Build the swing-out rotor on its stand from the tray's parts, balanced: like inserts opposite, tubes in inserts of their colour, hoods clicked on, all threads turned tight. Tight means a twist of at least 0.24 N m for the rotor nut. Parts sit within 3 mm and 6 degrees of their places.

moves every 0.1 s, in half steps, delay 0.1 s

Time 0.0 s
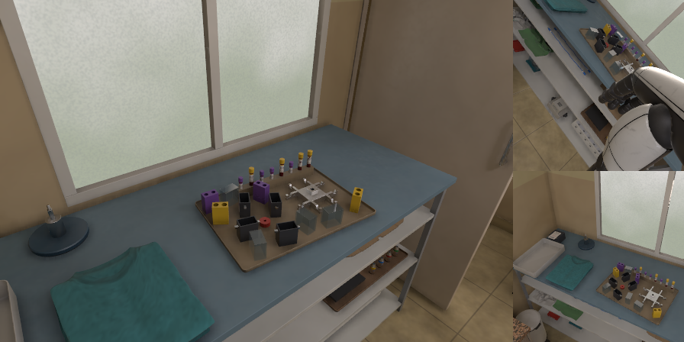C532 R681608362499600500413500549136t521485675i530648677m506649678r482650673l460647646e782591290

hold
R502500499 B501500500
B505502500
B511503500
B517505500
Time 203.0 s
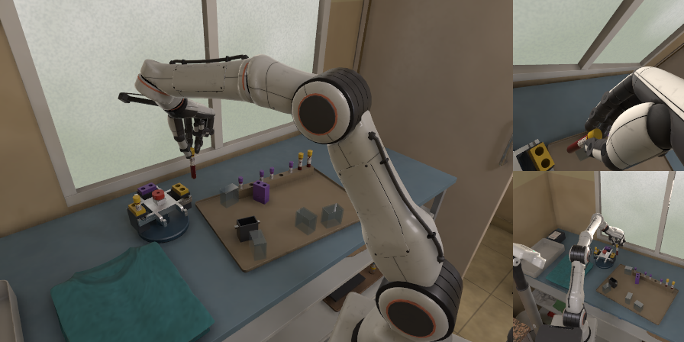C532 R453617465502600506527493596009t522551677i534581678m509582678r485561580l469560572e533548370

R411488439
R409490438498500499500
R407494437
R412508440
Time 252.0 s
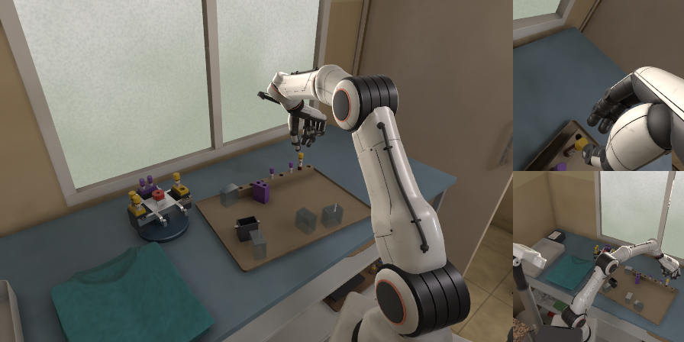C532 R548642526504600504570494571027t521542676i534591678m509591678r486557594l470555584e557557400

R499532497
R499542497
R499538497
R501522498
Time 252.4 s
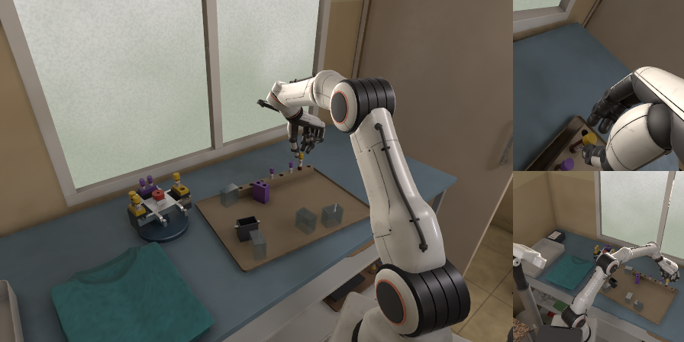C532 R548650526504600504570494571027t521542676i534591678m509591678r486557594l470555584e556559402

R502510497
hold
hold
Rt500503500i500497500m500498500
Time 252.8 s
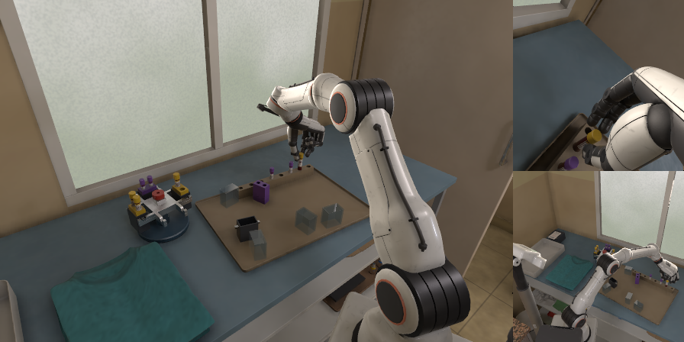C532 R548652526504600504570494571027t521542676i534591678m509591678r486557594l470555584e556559402

Rt500505500i500494500m500496500
hold
Rt500504500i500494500m500496500
Rt500504500i500494500m500496500
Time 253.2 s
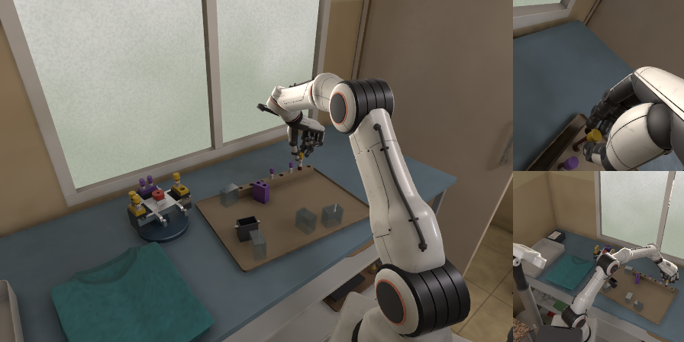C532 R548652526504600504570494571017t521547676i534585678m509587678r486557594l470555584e556559402

Rt500504500i500494500m500496500
Rt500504500i500494499m500496500
Rt500499500i500499499m500496500
Rm500495500
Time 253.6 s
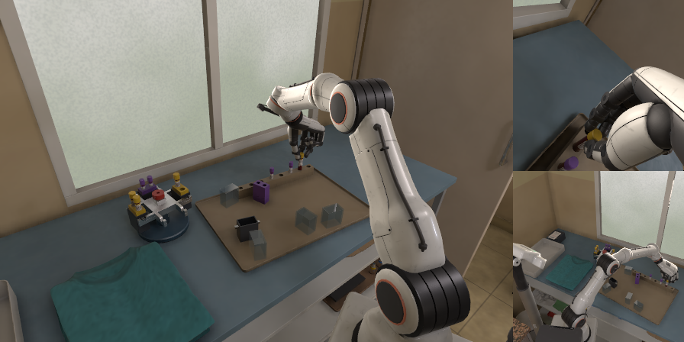C532 R548652526504600504570494571011t521549677i534580678m509582678r486557594l470555584e556559402

Rt501504499i499497500m500500499
Rt501510497i499495499m500500499r500500497l500501498
Rt501511497r500500496l501500496
Ri499495498m500497499r500500496l501501496
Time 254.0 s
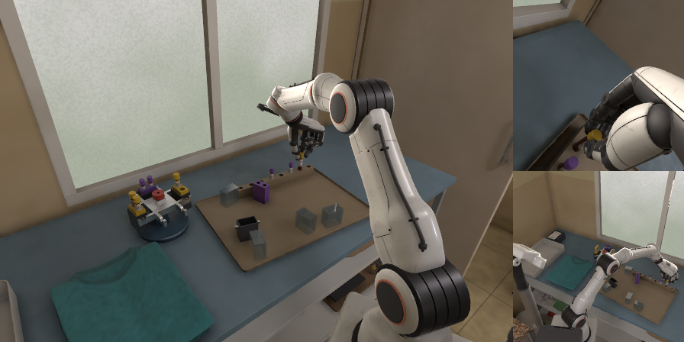C532 R548652526504600504570494571010t521550676i534580679m509582677r486557592l470556583e556559402

Rt502509498i499494498r500500496l501501496
Rr500500496l501501496
Rt502510498r500500496
Rr500501496l500501497
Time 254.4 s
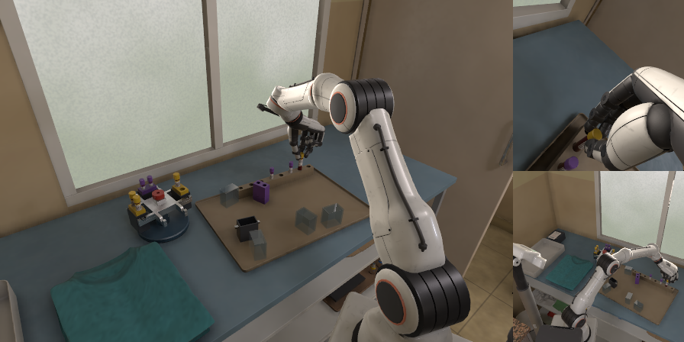C532 R548652526504600504570494571009t521550676i535580678m509582678r486557586l470557578e556559402

Ri498493498r499501496l500501497
Rm500496498r499501496l500501497
Rr499501496l500501497
R500496496
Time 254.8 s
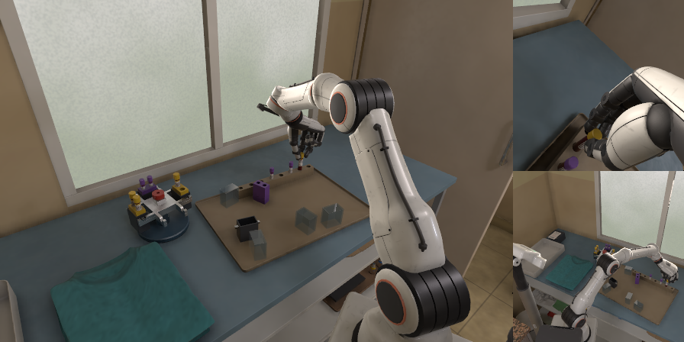C532 R548652526504600504570494571009t521551677i534580679m509582678r486558582l470558574e556559402

hold
Rr500502499l500501499
R499498497
hold
R499490497r499502499
R501474498
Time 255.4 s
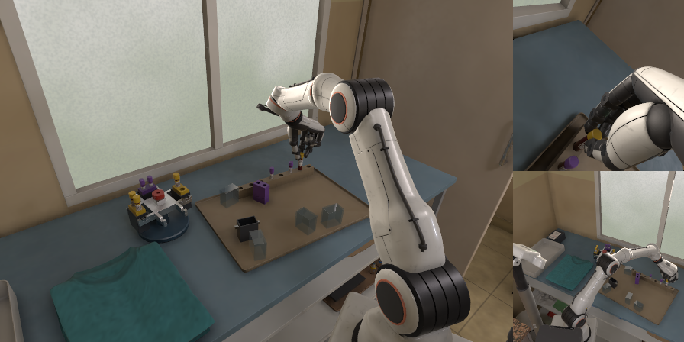C532 R548652526504600504570494571009t521550677i534579679m509582677r486560580l469560572e556559402

R501448498
R502422497
R494408491
R477404483
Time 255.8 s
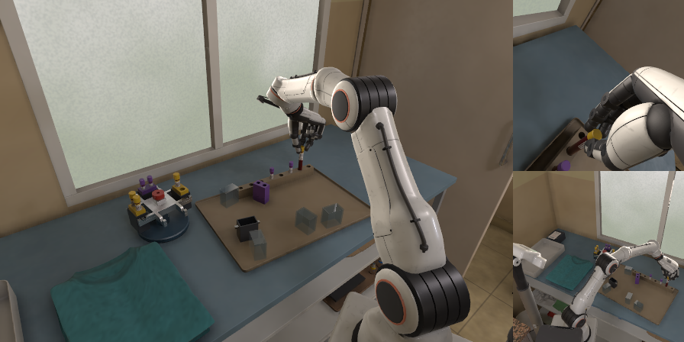C532 R548640526504600504570494571009t521550677i534579679m509582677r485561579l469560572e557556398

R455420470t502511497i498492497
R432446455t502512496
R418466446498502499500
R411478442i498492497
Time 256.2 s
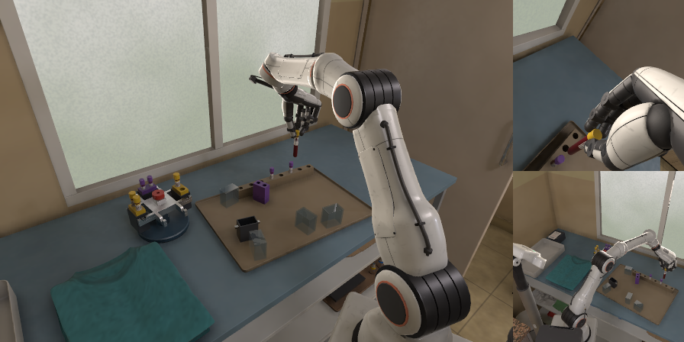C532 R537625519504600505570494571008t521551677i534579678m509582677r485561579l469560572e553552393

R411486442
R411490442
R412492440
R411492439
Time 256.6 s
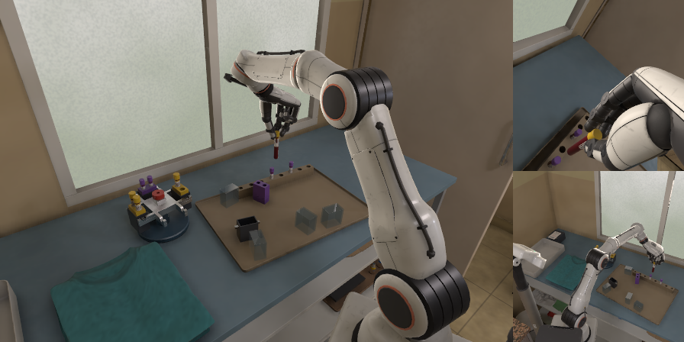C532 R520622508505600505571494570008t521550676i534579678m509582677r485561579l469560572e548551389

R411494442
R409494441
R409494441500502500500
R412492440
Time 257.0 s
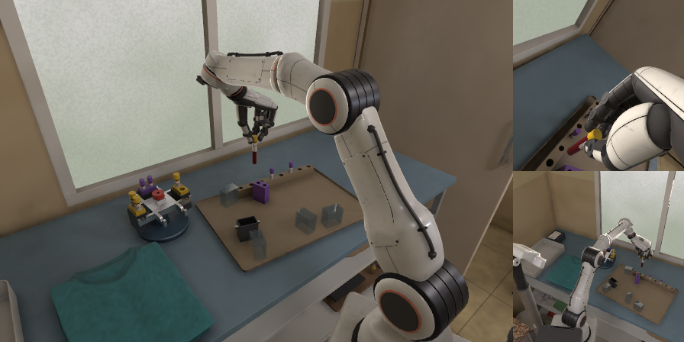C532 R500621496505600504571494570008t521550676i534579678m509582677r485561579l469560572e541551384

R411494442497500501500
R413494443
R411494442
R411494442
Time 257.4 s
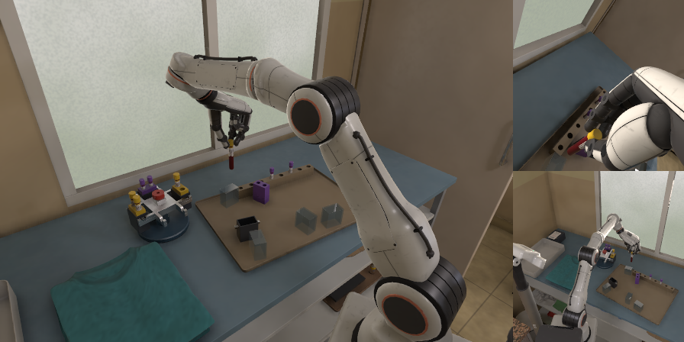C532 R481619483505600504571493570008t521550676i534579678m509582677r485561579l469560572e533555382

R411494442
R413496443
R415500444499502502500
R416504445
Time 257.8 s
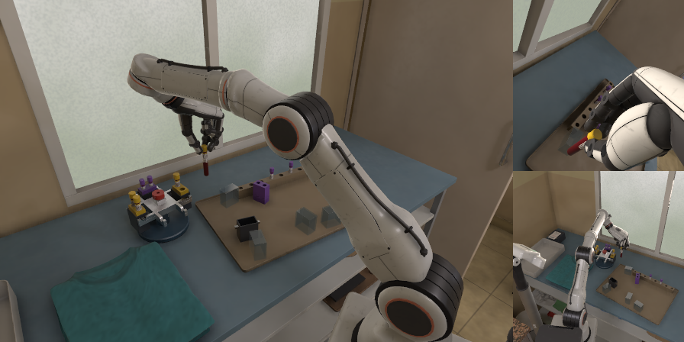C532 R462618471505600504571493570008t521550676i534579678m509582677r485561579l469560572e522562380

R433510456
R457514471
R481512486
hold
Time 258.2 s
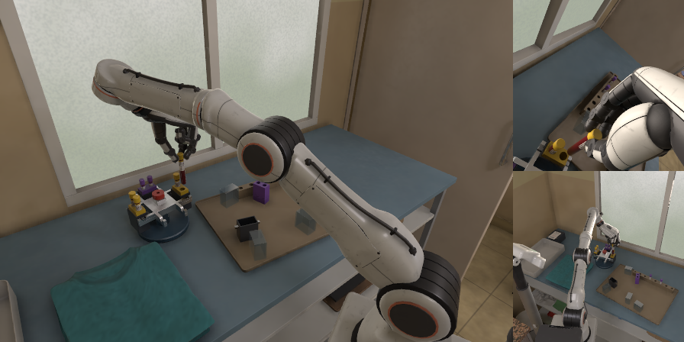C532 R447620461505600504572494569008t521550676i534579678m509582677r485561579l469560572e512572379

hold
hold
R503500499
Rt503512497i498491497
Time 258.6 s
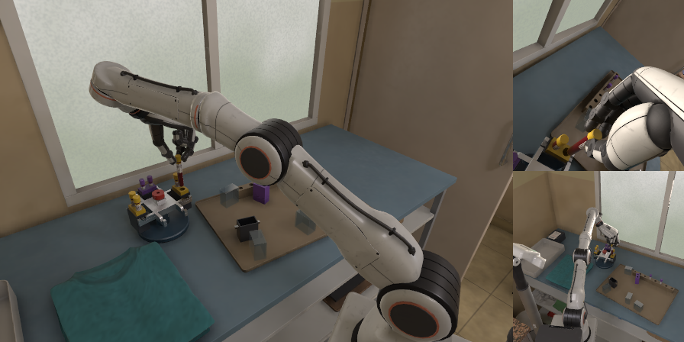C532 R446621461504600504572494569008t521550676i534579678m509582677r485561579l469560572e511573379

R502502501503500499500
R502504501504500498500
R500506500504500498500
R501508498
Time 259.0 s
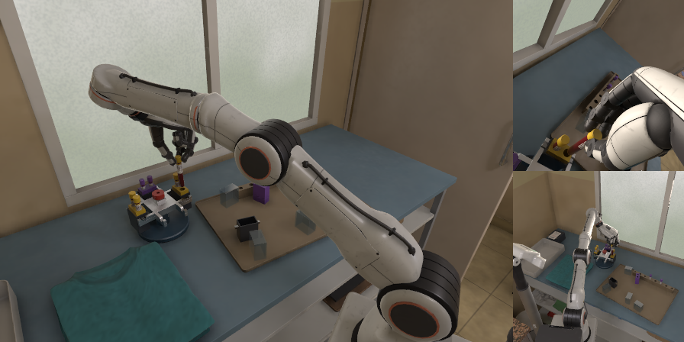C532 R446622461505600505572492569008t521550677i534579678m509582677r485561579l469560572e511573379

R503510499
R503510499
R503510499
R503508499
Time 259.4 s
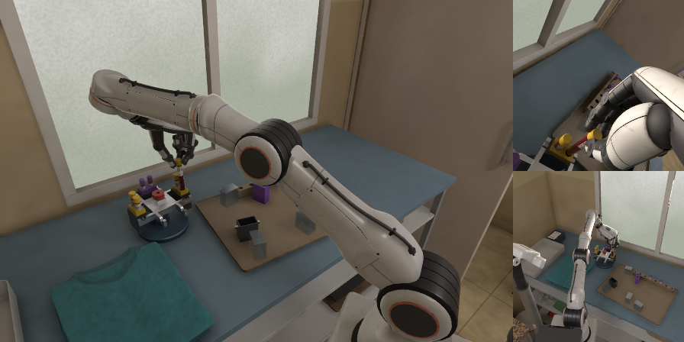C532 R446624461506600506572492569008t521550677i534579678m509582677r485561579l469560572e511573378

R503504499
hold
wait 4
R504498500
hold
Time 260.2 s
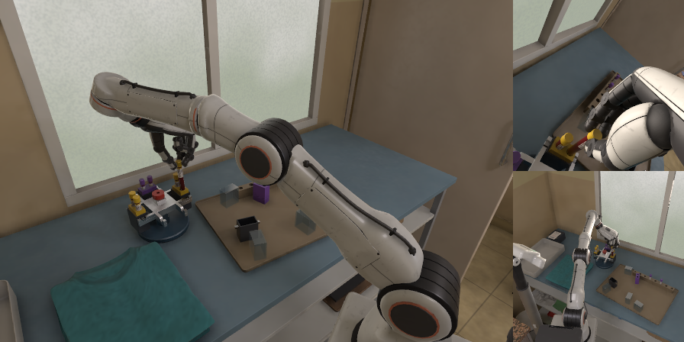C532 R446625461506600506572492569008t521550677i534579678m509582677r485561579l469560572e511572378

hold
hold
R503506499
R503516499
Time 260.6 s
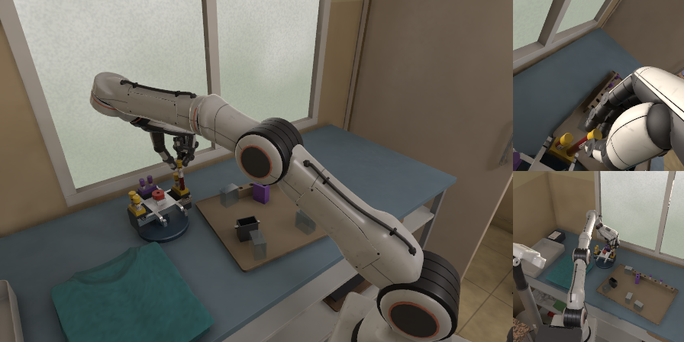C532 R446625461506600506572492569008t521550677i534579678m509582677r485561579l469560572e511572378

R503528499
R501538498
R501544498
R501544498
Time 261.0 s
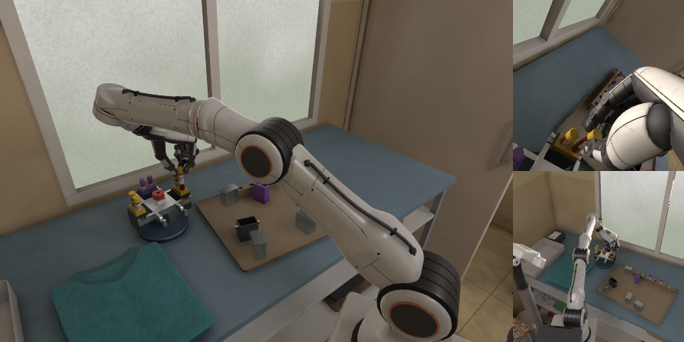C532 R446633461506600506572492569008t521550677i534579678m509582677r485561579l469560572e511572378

R503532499
R504520498t503509497i498493497m500498499
R503508499t501503499i499498499m500499500
Rt500499500i500501500m500501500
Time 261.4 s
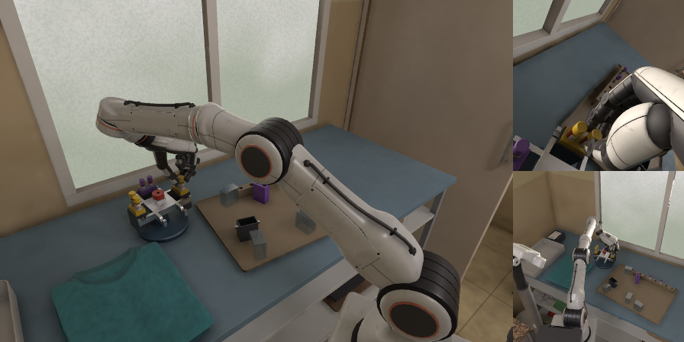C532 R446639461506600506572492569009t521550677i534579678m509582677r485561579l469560572e511572378

Rt500499500i500501500
Rt500498500i500502500m500502500
Rt500498500i500502500m500503500
Rt500495500i500507500m500507500r500499502l500499502
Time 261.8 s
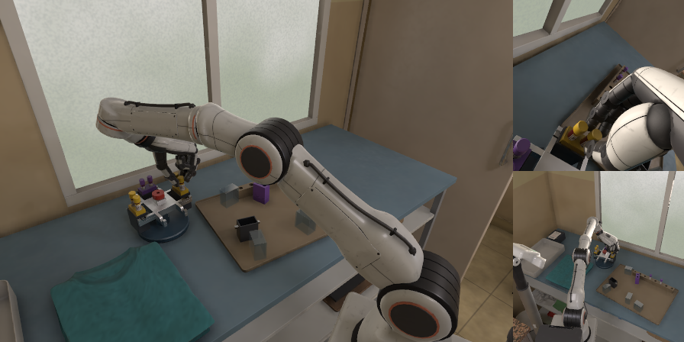C532 R446639461506600506572492569014t521548677i534582678m509584678r485561579l469560572e511572378

Ri500508500l500500504
Rt501497500i500506500m500503500r500497508l500498505
Rr500498506l502497508
Rl501498505
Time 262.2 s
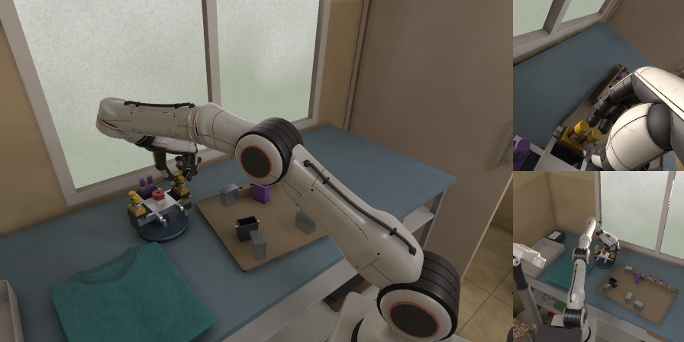C532 R446639461506600506572492569024t521544677i534589678m509589677r485558586l469557578e511572378

Ri499499500r501498505l501500504
Rr501498505l500500502
Rt500501500l501500502
Rr500500503l500499502
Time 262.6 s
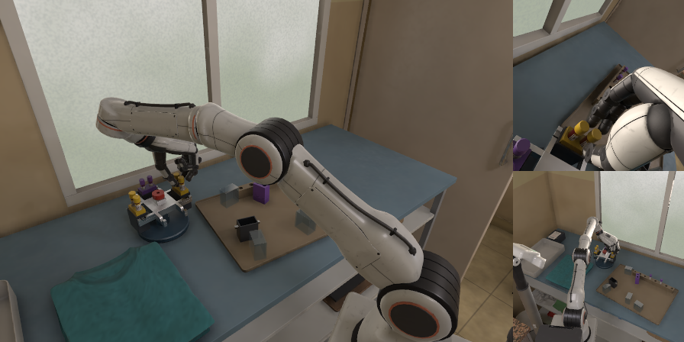C532 R446639461506600506572492569023t521544677i533588678m509589677r486556592l469557582e511572378

R504496498r499501502l501499502
R511488493502502501500
R521480485502504504500t500497500i500503500m500502501
R541484472504508505500t500491500i500509500m500508501
